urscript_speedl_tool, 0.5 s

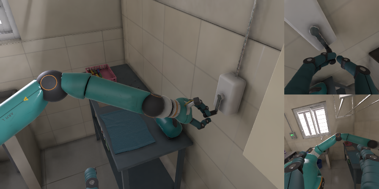R -137 254 137, -46 7 88, 88 11 45, 126, tips 0 -75 146, 12 74 147, -12 74 147. L 221 498 596, 84 44 33, 7 51 -86, 10, tips 0 21 146, 12 3 140, -12 -14 145. Camera 1634, -1 56 83, 100 2 0

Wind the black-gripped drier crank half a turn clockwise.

speedl(in_tool([0.000, 0.000, 0.000, 0.00, 0.00, 0.00]), a=5) # right
rq_move(0) # right
set_thumb([0.000, 0.000, 0.000]) # right
set_index([0.000, 0.000, 0.000]) # right
set_middle([0.000, 0.000, 0.000]) # right
speedl(in_tool([-0.009, 0.008, -0.171, 0.01, 0.00, 0.00]), a=5) # left
rq_move(122) # left
set_thumb([0.000, 0.033, 0.001]) # left
set_index([0.000, -0.062, 0.007]) # left
set_middle([0.000, -0.039, 0.004]) # left
